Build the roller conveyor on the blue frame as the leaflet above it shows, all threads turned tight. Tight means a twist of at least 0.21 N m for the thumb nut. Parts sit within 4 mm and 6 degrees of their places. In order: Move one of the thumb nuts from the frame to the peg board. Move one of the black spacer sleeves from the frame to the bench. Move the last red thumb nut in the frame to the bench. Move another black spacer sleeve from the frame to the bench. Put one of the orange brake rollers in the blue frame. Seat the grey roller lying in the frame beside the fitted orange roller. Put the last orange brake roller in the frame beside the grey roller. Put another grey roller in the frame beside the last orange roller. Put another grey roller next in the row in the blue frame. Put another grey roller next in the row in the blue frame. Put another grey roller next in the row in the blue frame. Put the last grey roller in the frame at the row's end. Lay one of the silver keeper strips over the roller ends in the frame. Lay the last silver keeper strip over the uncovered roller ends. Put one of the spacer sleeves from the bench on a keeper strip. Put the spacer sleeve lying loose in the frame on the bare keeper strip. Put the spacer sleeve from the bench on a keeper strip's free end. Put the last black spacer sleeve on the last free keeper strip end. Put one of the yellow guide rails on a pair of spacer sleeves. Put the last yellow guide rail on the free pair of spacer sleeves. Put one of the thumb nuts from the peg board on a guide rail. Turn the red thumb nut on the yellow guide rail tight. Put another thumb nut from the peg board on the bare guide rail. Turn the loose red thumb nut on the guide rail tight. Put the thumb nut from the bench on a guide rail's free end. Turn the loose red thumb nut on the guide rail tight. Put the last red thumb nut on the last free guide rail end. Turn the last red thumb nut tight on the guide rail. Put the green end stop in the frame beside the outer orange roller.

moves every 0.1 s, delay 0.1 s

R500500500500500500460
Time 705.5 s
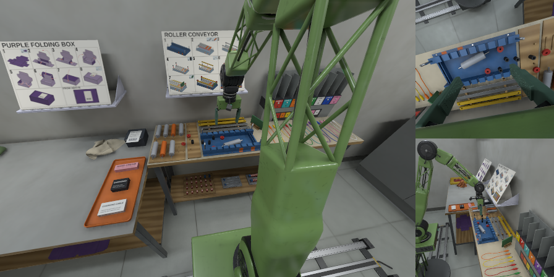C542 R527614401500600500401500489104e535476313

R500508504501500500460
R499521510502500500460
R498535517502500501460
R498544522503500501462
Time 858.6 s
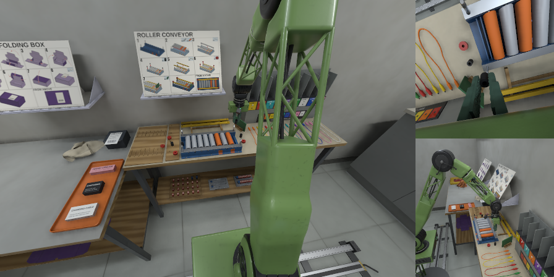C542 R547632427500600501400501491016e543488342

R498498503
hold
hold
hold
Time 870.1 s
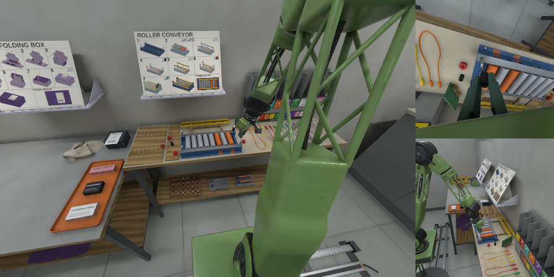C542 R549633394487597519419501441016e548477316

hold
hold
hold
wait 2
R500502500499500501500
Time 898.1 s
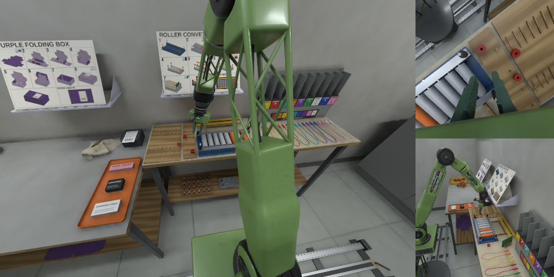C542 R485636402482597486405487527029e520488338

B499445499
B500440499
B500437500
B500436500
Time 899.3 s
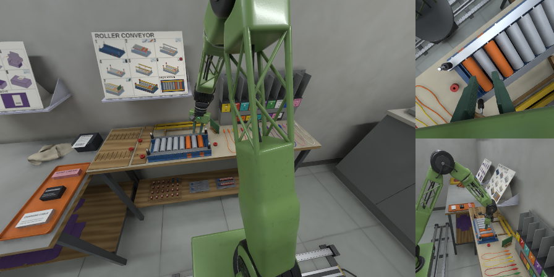C542 R485636403482597486405486527029e519488338

B500487500
hold
hold
hold
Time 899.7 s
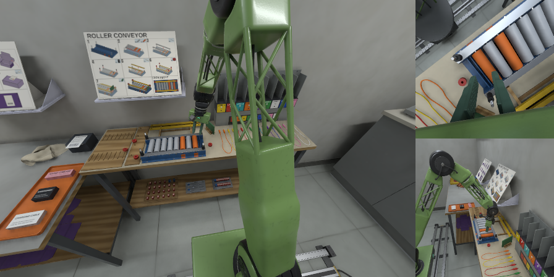C542 R485636403482597486405486527029e517488338

hold
hold
R495502506498504501500
R489504512496508503500
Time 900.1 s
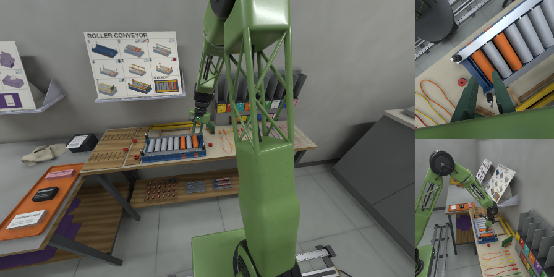C542 R484636404481597485405486529029e517488339

R484507518494512505500
R481506520493515506500
R480507522492516506500
R479507523492516506500
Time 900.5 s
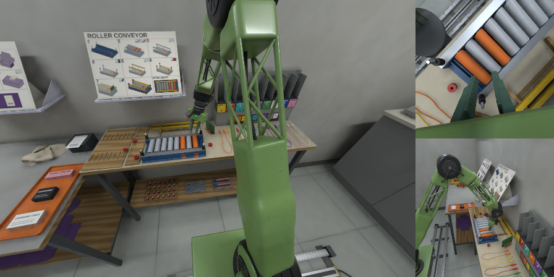C542 R477639412470593480415483549029e516494349

R479507523492516506500
R479508523492516506500
R480507523492516506500
R480507524493515506500
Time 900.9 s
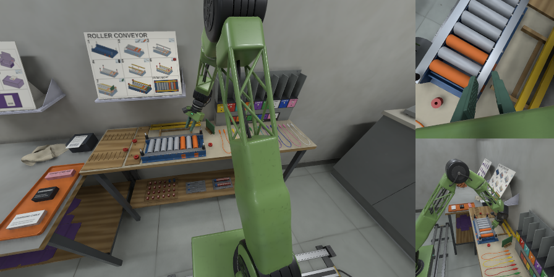C542 R468642422457588478431484570029e514502360

R479507524493515506500
R479506524492516506500
R479506524492516506500
R480506524493516506500
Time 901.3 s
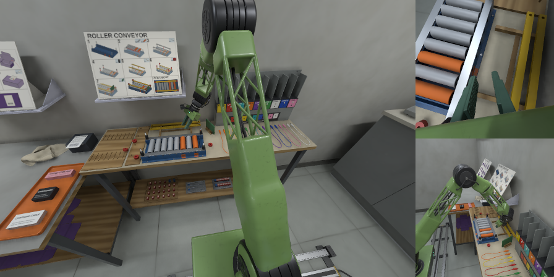C542 R459645433445581480450487586029e513509369

R480507525493516506500
R480507525492516506500
R481506524493515506500
R483505521494514506500
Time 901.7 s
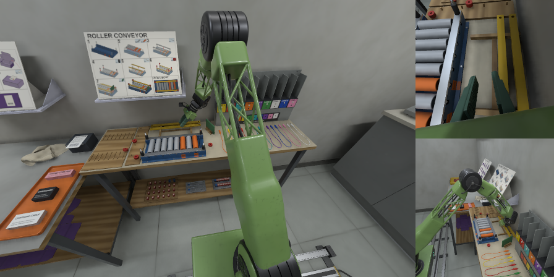C542 R451648444434574485472494596029e512517376

R486504518495512505500
R488504514496509504500
R492503509497506502500
R495502506498504501500
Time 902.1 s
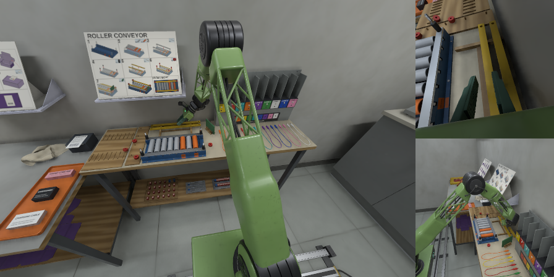C542 R446649451428569490486500599029e510521380

R498500504
R499500501500501501500
R500500500
hold
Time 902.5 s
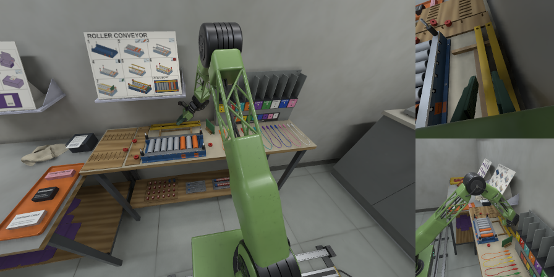C542 R446650452427568491488500599029e510521381

hold
hold
hold
R499499500
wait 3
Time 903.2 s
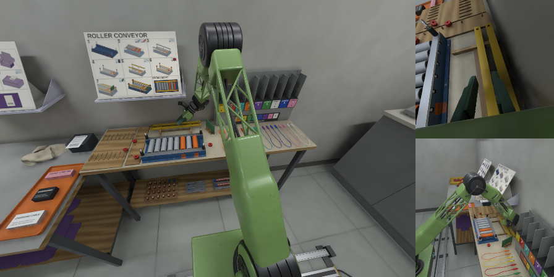C542 R445649452427568491488500599029e510521381

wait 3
R495508499
R489515498
R487518498
R490516498
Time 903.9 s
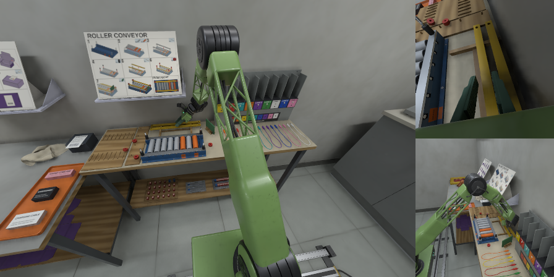C542 R442654451427568491488500599029e507524383

R492512499
R494508499
hold
hold
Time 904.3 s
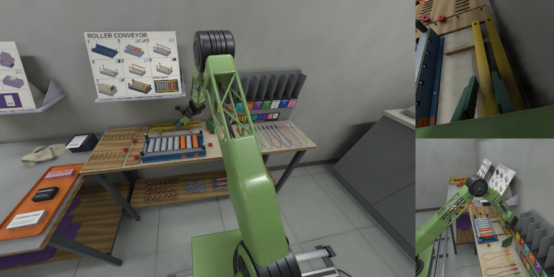C542 R439658451427568491488500599029e505527384

hold
R500500500500500499483
hold
hold
hold
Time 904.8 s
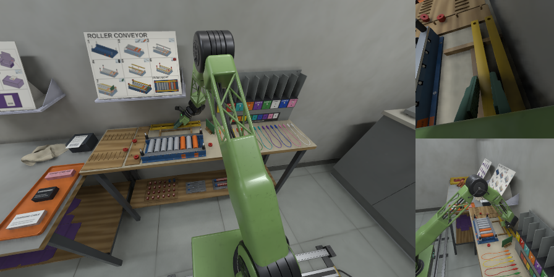C542 R439658451428569491488500599022e505526384

R500498499
R501490496
R502480490
R503473478
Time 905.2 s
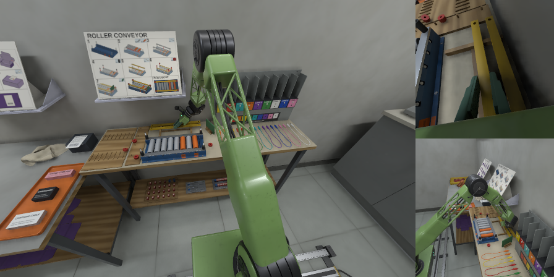C542 R439655449428569491488500599021e506523381

R505472466
R506472460
R507475459
R506479461
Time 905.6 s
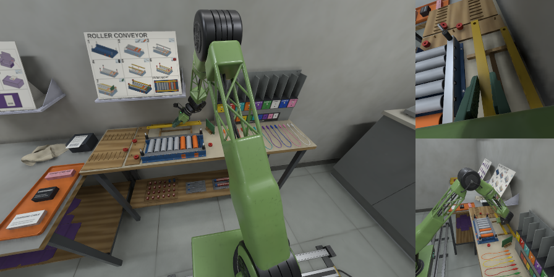C542 R441644435428569492489500599021e508510368

R505482464
R504487470
R503490476
R502493483
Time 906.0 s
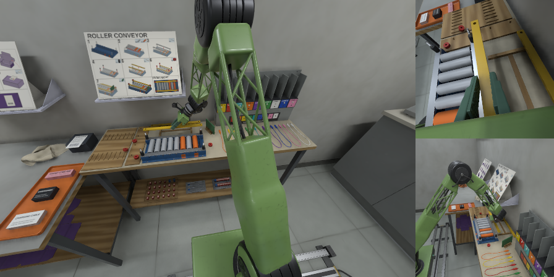C542 R443637420428569492489500599021e509501357

R502495489
R501498495500500501500
hold
hold
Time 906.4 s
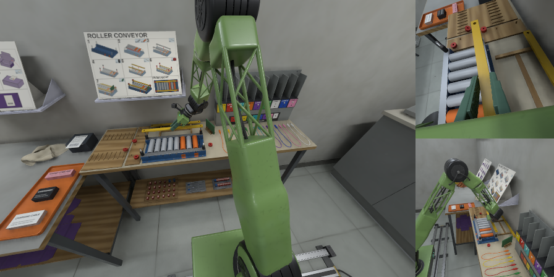C542 R443635416427568492489500599021e510500355

hold
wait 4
R500501501
R500503502
R500506502
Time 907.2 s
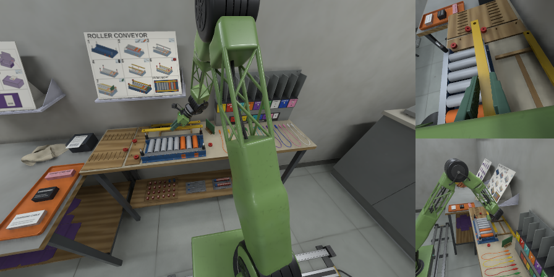C542 R443636417427568492489500599021e510500356

R501508500
R501509500
R500507500
R500504500
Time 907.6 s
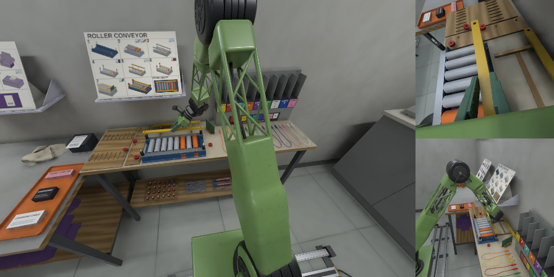C542 R443639417427568492489500599021e509502358

hold
hold
hold
R500503499
R500507499
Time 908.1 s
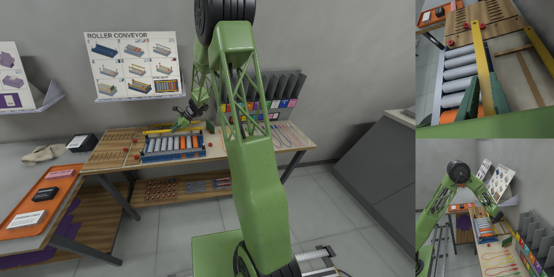C542 R443641417427568492489500599021e509502359

R499508500
R500507500
hold
hold
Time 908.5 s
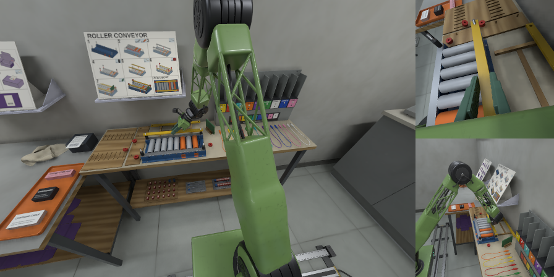C542 R443643417427568492489500599021e508504361

hold
R500500500
hold
R500501500
R500502500
R500502500
hold
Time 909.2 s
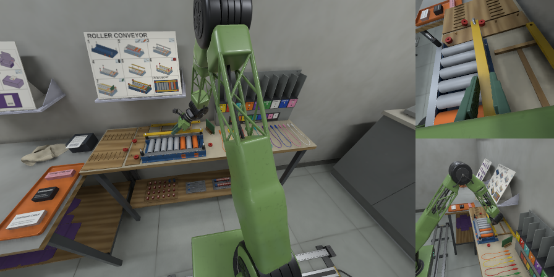C542 R443644417427568492489500599021e508504361

hold
R500500500499500500510
R500500500499500500509
hold
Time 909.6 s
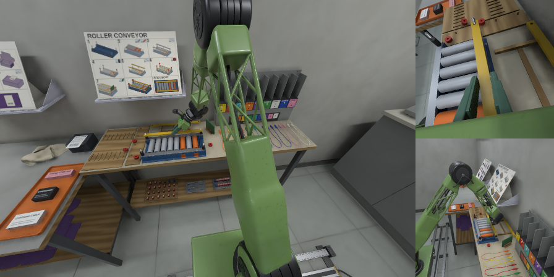C542 R443644417428569491489501599031e508504361

hold
R500498501
R501489503501500501500
R503479508504500501500
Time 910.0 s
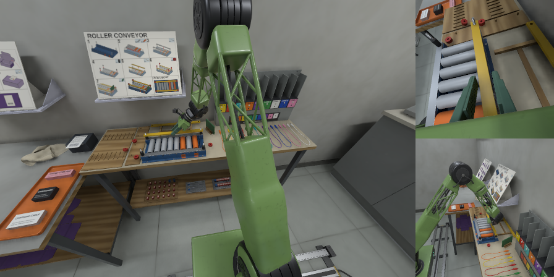C542 R443642417427568492489500599030e509504360

R507479525509500501500
R509487543514500502500
R505503553517500503500
R499515553518500503500
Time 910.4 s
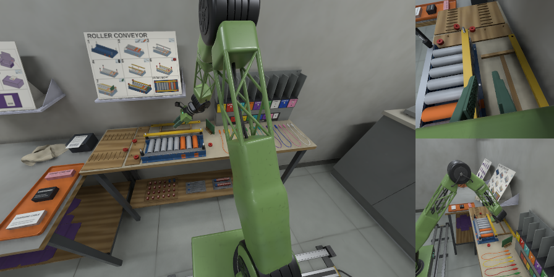C542 R446637433426567504489481598030e512504362

R495523551517500502500
R495523547515501502500
R495519538512501502500
R496516530510500502500
